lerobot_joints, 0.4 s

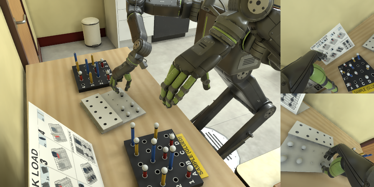R joints 95 29 -112 109 -131 73 -79, 501 -92 51, -1 0 -100, 99 -16 -1, 25, tips 15 27 124, 24 67 126, 6 67 125, -10 40 67, -22 39 60. L joints 104 67 -64 97 -98 96 -152, 477 370 359, 0 0 -100, -100 0 0, 96, tips 15 12 123, 21 -106 124, 4 -106 125, -13 -107 122, -28 -104 102. Torso joints 372. Base. Camera 737 717 678, -30 -73 -61, -93 38 0
{"right_j1.pos": 95.1, "right_j2.pos": 29.5, "right_j3.pos": -111.8, "right_j4.pos": 109.2, "right_j5.pos": -130.5, "right_j6.pos": 73.3, "right_j7.pos": -79.1, "right_grip.pos": 26, "right_thumb_x.pos": 15.5, "right_thumb_y.pos": 26.7, "right_thumb_z.pos": 124.0, "right_index_x.pos": 23.9, "right_index_y.pos": 66.8, "right_index_z.pos": 125.9, "right_middle_x.pos": 6.1, "right_middle_y.pos": 67.2, "right_middle_z.pos": 125.2, "right_ring_x.pos": -10.2, "right_ring_y.pos": 40.1, "right_ring_z.pos": 66.5, "right_little_x.pos": -21.7, "right_little_y.pos": 39.2, "right_little_z.pos": 59.8, "left_j1.pos": 104.2, "left_j2.pos": 66.8, "left_j3.pos": -63.8, "left_j4.pos": 97.5, "left_j5.pos": -98.1, "left_j6.pos": 96.1, "left_j7.pos": -151.9, "left_grip.pos": 100, "left_thumb_x.pos": 15.0, "left_thumb_y.pos": 12.0, "left_thumb_z.pos": 123.1, "left_index_x.pos": 21.1, "left_index_y.pos": -105.7, "left_index_z.pos": 124.2, "left_middle_x.pos": 4.0, "left_middle_y.pos": -106.2, "left_middle_z.pos": 125.3, "left_ring_x.pos": -12.6, "left_ring_y.pos": -106.9, "left_ring_z.pos": 121.5, "left_little_x.pos": -28.2, "left_little_y.pos": -104.4, "left_little_z.pos": 102.2, "t1.pos": 372.3, "forward.pos": 0.0, "left.pos": 0.0, "turn_left.pos": 0.0}

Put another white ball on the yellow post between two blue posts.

{"right_j1.pos": 94.0, "right_j2.pos": 28.7, "right_j3.pos": -114.3, "right_j4.pos": 108.6, "right_j5.pos": -132.7, "right_j6.pos": 71.6, "right_j7.pos": -76.9, "right_grip.pos": 26, "right_thumb_x.pos": 15.5, "right_thumb_y.pos": 26.7, "right_thumb_z.pos": 124.0, "right_index_x.pos": 23.9, "right_index_y.pos": 66.9, "right_index_z.pos": 125.8, "right_middle_x.pos": 6.0, "right_middle_y.pos": 66.7, "right_middle_z.pos": 125.6, "right_ring_x.pos": -10.3, "right_ring_y.pos": 40.0, "right_ring_z.pos": 66.5, "right_little_x.pos": -21.4, "right_little_y.pos": 39.3, "right_little_z.pos": 59.3, "left_j1.pos": 104.6, "left_j2.pos": 66.5, "left_j3.pos": -63.7, "left_j4.pos": 97.0, "left_j5.pos": -98.1, "left_j6.pos": 96.5, "left_j7.pos": -152.0, "left_grip.pos": 100, "left_thumb_x.pos": 15.0, "left_thumb_y.pos": 11.9, "left_thumb_z.pos": 123.1, "left_index_x.pos": 21.1, "left_index_y.pos": -105.6, "left_index_z.pos": 124.2, "left_middle_x.pos": 3.9, "left_middle_y.pos": -106.2, "left_middle_z.pos": 125.3, "left_ring_x.pos": -12.6, "left_ring_y.pos": -106.9, "left_ring_z.pos": 121.5, "left_little_x.pos": -28.2, "left_little_y.pos": -104.4, "left_little_z.pos": 102.2, "t1.pos": 368.9, "forward.pos": -0.1, "left.pos": 0.0, "turn_left.pos": 0.0}
